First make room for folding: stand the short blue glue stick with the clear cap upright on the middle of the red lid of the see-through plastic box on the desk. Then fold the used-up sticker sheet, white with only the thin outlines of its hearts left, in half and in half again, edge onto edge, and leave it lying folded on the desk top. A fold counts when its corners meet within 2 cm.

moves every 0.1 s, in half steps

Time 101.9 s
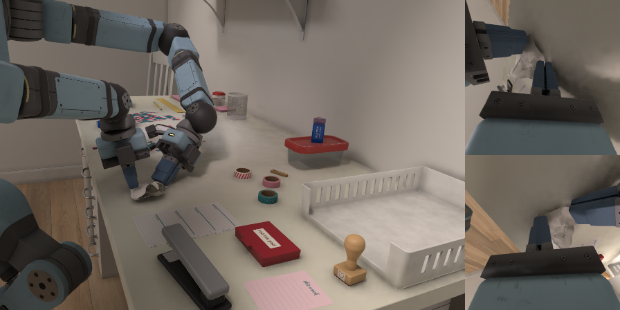C518 R454579440518598508591481537000e419512343 L467580447455569443544573553001e459508560

R500514497496506512500
R501522498497504508500
R503522500
R503520500
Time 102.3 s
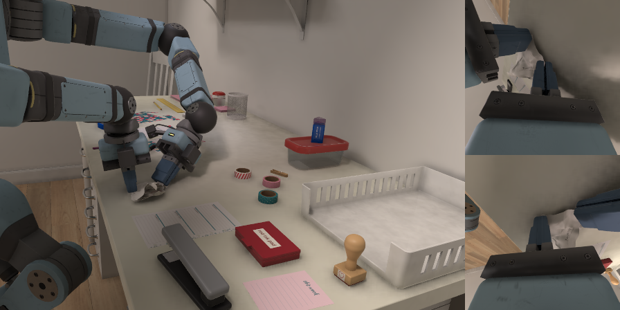C518 R454582440513599505593486534000e419513345 L467580447455569443544573553001e459508560

hold
R503504500
R501486498
R502464494498502506500
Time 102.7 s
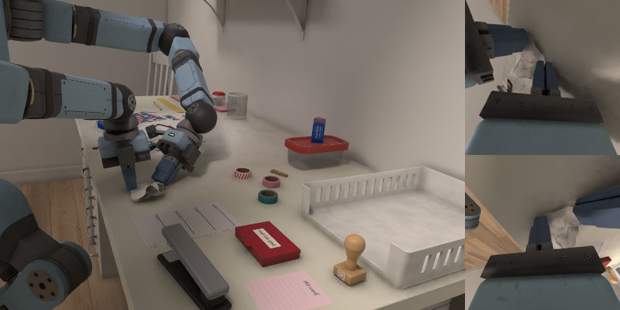C518 R453579440512599505593487534000e419512344 L467580447455569443544573553001e459508560

R504452483496502509500
R511464464495504514500
R516482450496504517500
R517504458496502512500
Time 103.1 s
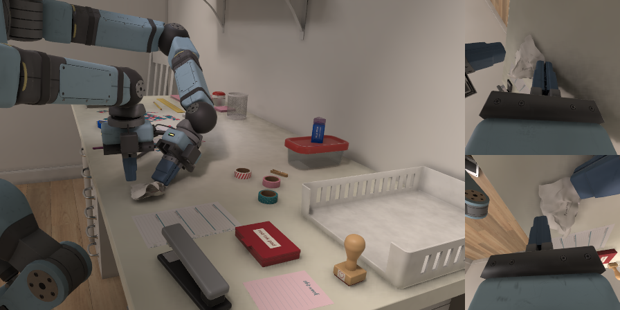C518 R456572431502600501595497532000e418508340 L467580447455569443544573553001e459508560

R516522477497502508500
R509534491
R504536498
R503534500
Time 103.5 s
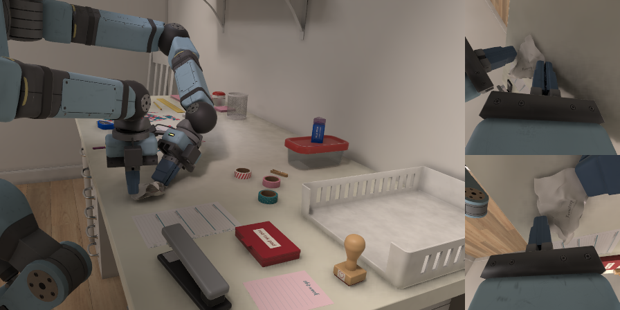C518 R457579429500600500595500531000e418511340 L467580447455569443544573553001e459508560

R503530500
R502526501
R502522501
R503520500
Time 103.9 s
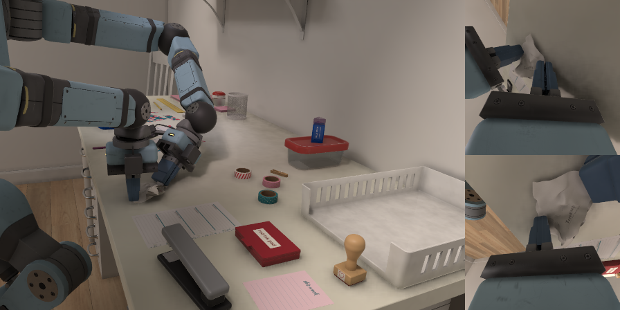C518 R457582429501600500595499531000e418513340 L467580447455569443544572553001e459508560

R503524500
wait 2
L502506501
L502494501503500502511
L502488501e502484501
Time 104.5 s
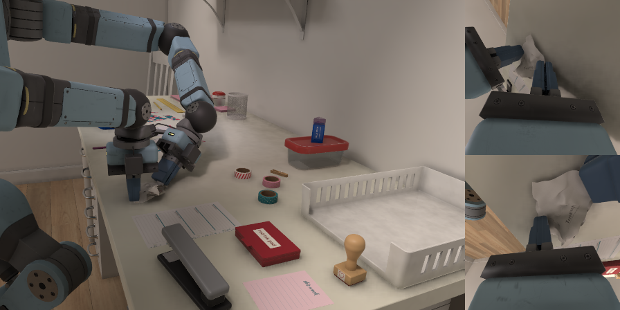C518 R457582430500600500595500531000e418513340 L467580447455569444543572554002e459508560

R500524500499500502500 L502488501500500500522
L503494500500500500500
L503500502
L515494518
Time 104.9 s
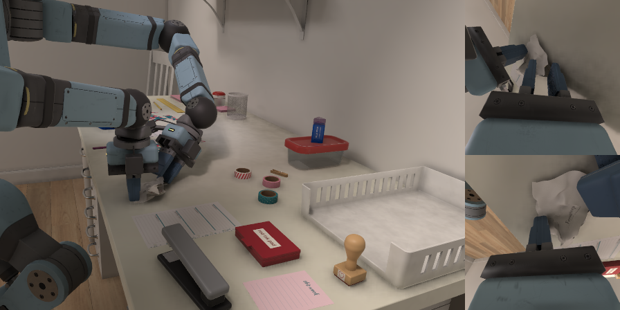C518 R457582430500600500595500532000e418513340 L467577448455569444543572554024e459506561

L524484532500498500510
L517476534507488497500
L505470528512476494512
L495468524516472492500
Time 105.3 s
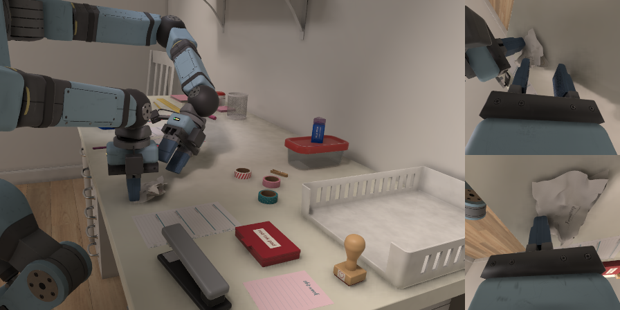C518 R457582430500600500595500532000e418513340 L470572454463573443540568562046e455501568

Re499512504 L494472523516472492500e480454528
L498484513509482494500
hold
hold
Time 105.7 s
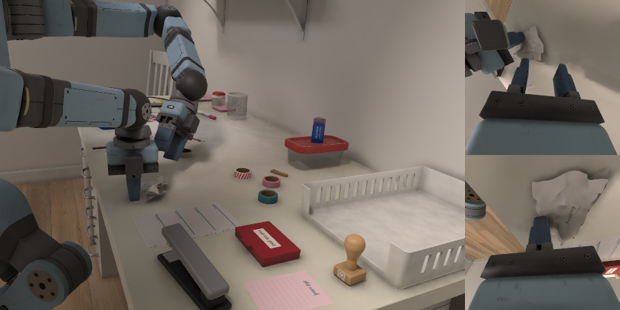C518 R457582430500600500595500532000e418513340 L469567457474579444534562571046e452495572

hold
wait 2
L503504500
L503506500
hold
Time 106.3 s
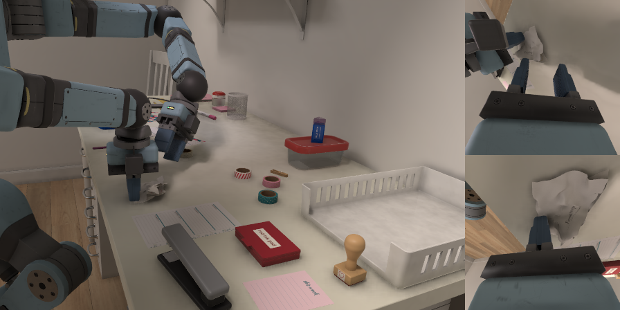C518 R457582430500600500595500532000e418513340 L469568457474579444534562571046e452495572

hold
hold
R501494498505500503500
R501466498511502505500
R501450498514506508500
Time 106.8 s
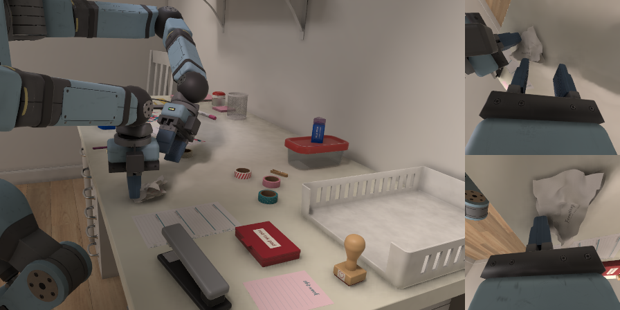C518 R458579429498600504595501531000e417513338 L469569457473579444534562571046e452495572

R501452496516512509500
R506466492516518512500
R509478491517524514500
R509484491518526515500
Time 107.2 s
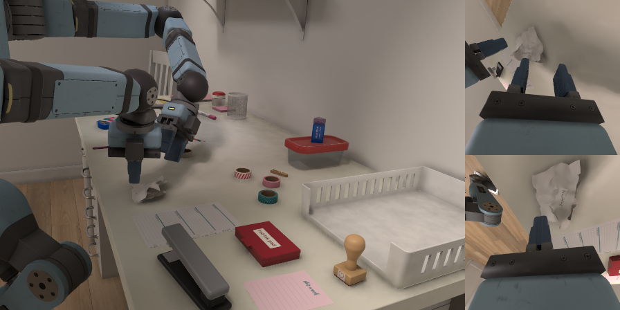C518 R458570428491598518598506518000e415513333 L469568457473579444534562571046e452495572

R507486493518526515500
R509486494517528514500
R511488495517528514500 L500500500501502498488
R511490498514526515500 L500500497506510492500
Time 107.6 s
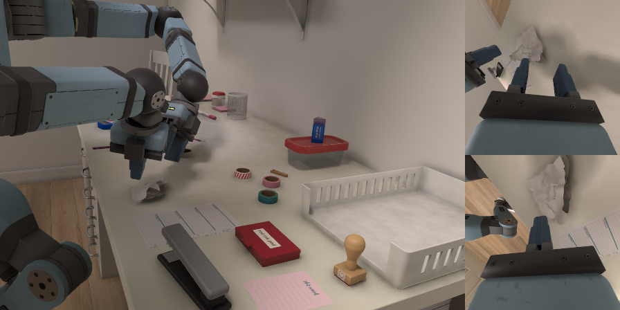C518 R460567427485593533599516499000e412518328 L469568457474579445534561571046e452495571

R513492499510528517500 L500500493510520485477
R512494501506528519500 L500500490513524482500
R513496502502528521500 L500500490513524482489
R517498504502528521500 L499500492511524481500
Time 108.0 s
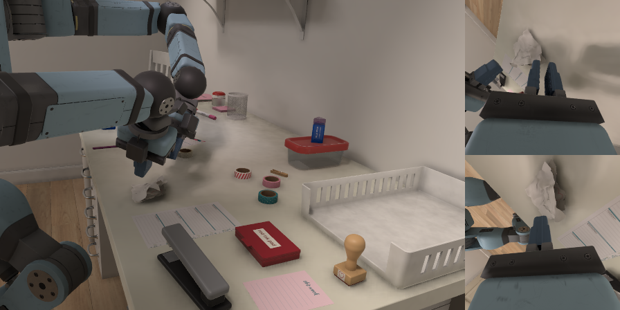C518 R463565427480589542593531479000e411520328 L469568455476587456553550569011e456492566

R517500507502528521500 L499500492511524481489
R517500507502528521500 L500500490513524482500e520474465
R517500507502528521500 L500502490513522482500
R517500510502528521500 L500502490511522481500
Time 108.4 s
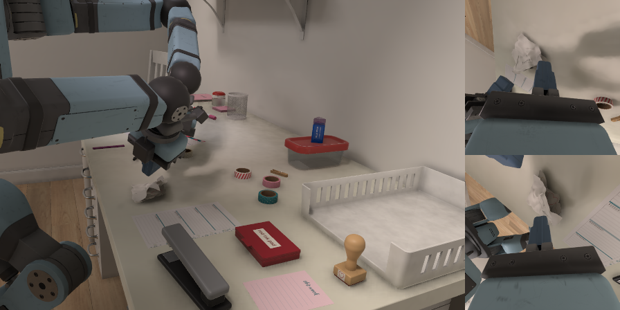C518 R467565428476584548580546461000e412522331 L469568453482593468571535561000e460487559

R516500512502526521500 L499504492511524481500
R518502513501526520500 L497504490513524482500
R521504512498528520500 L495504489513524482500
R521504515497526522500 L497506490513524482500
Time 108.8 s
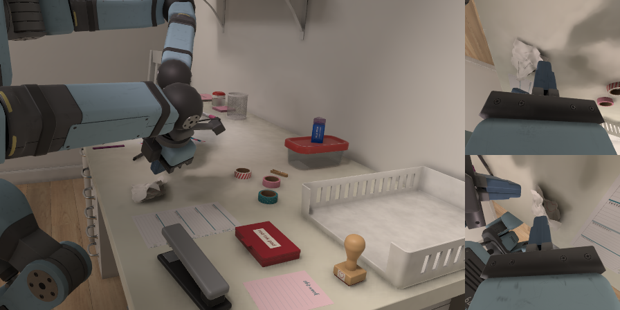C518 R471566431473580554561558446000e413523335 L468569451491597480585518549000e463484552

R520504517495526524500 L497506490513522482500
R522504518495526524500 L495506489511522481500
R522504518495524521500 L497504490510522483500e510480461
R514502512496514512500 L499502494507514490500e506484477
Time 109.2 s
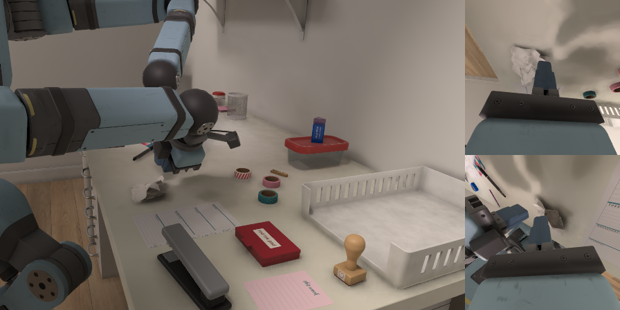C518 R476566435469576557538565434000e416524342 L467570449502599489594502534000e466481544

hold
R500500500 L500500500
hold
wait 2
L497500500
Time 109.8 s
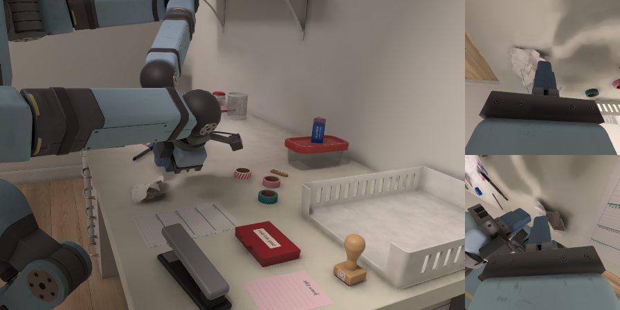C518 R477566435469576557536565433000e416524343 L467570449503599490595501532000e466480543

L497498500
hold
hold
hold
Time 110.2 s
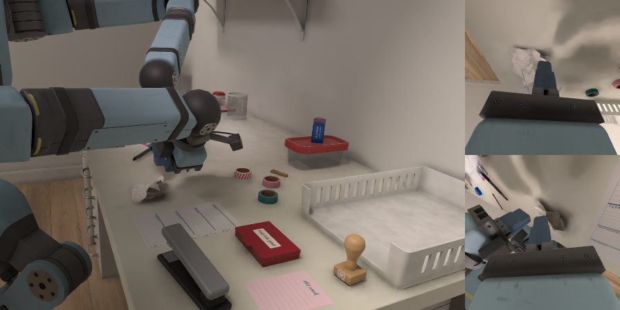C518 R477566435469576557536565433000e416524343 L467570449503599490595501532000e466480543

R492502494487498494500 L482490529506494495511
R485502487476494485500 L464478558510486490523
R483500486472492480500 L455474564511482488500
R485502487471494482500 L455480561514482488524e482506543
